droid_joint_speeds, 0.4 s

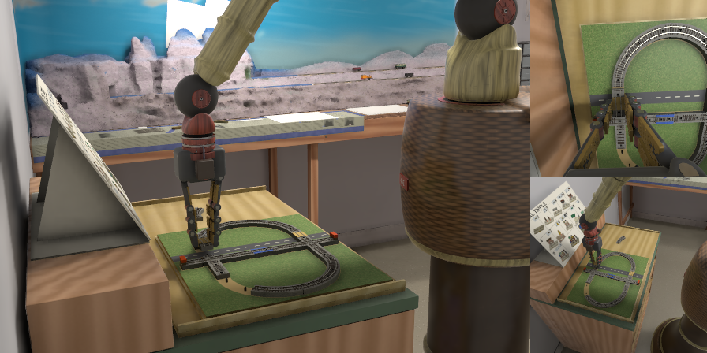R joints -16 43 34 69 0 34 -91, 660 183 62, 0 0 -100, -96 -29 0, 23. Torso joints 410. Base. Camera 595 1295 468, -5 -97 -25, -100 6 -3

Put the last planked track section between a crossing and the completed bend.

[-0.01, 0.01, 0.00, 0.00, 0.00, -0.01, -0.01, 0.88, 0.000, 0.000, 0.000, 0.000]
